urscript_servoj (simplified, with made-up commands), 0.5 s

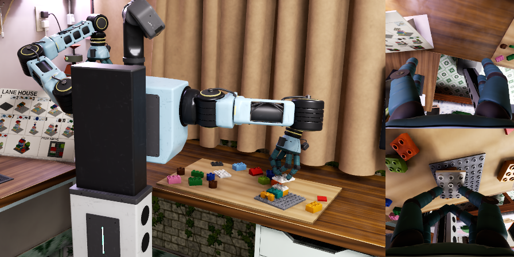R joints 99 86 -111 102 -77 90 -39, 354 -409 845, -26 20 -94, -60 -80 0, 28, tips 19 -20 131, 19 24 132, -19 5 126, -19 -5 126. L joints 126 63 -99 91 107 -112 120, 452 349 1106, 0 0 -100, 0 -100 0, 112, tips 19 66 131, 19 -66 131, -19 -66 131, -19 66 131. Torso joints 632. Base. Camera -1283 -651 1453, 91 32 -27, 33 -94 1
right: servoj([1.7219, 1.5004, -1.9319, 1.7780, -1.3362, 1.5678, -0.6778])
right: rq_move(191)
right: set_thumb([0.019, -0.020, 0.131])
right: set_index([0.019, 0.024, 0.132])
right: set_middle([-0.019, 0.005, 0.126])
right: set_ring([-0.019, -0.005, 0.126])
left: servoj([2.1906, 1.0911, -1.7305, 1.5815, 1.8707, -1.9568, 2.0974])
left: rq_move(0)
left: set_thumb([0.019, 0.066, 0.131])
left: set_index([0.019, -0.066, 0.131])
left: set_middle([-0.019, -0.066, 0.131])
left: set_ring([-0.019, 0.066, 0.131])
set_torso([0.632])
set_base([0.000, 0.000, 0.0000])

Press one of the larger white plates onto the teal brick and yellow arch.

right: servoj([1.6823, 1.6040, -1.9352, 2.0119, -1.4167, 1.5679, -0.7162])
right: rq_move(225)
right: set_thumb([0.019, 0.003, 0.121])
right: set_index([0.019, -0.012, 0.114])
right: set_middle([-0.019, -0.010, 0.117])
right: set_ring([-0.019, 0.011, 0.117])
left: servoj([2.1903, 1.0906, -1.7306, 1.5813, 1.8699, -1.9559, 2.0972])
